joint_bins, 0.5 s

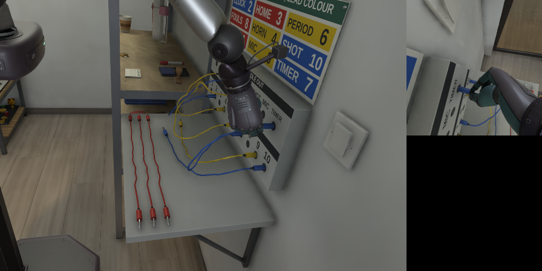R joints 25 56 0 74 18 25 73, 693 -228 274, 57 50 -65, -2 -78 -62, 0, tips 13 40 124, 16 56 126, 6 43 70, -10 40 62, -21 40 56. Torso joints 941. Base. Camera 350 -807 607, 28 81 -51, 96 -25 13

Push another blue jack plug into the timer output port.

126 131 126 123 128 130 130 0 128 128 128 128 128 128 128 128 126 128 129 126 128 128 126 128 128 128 128
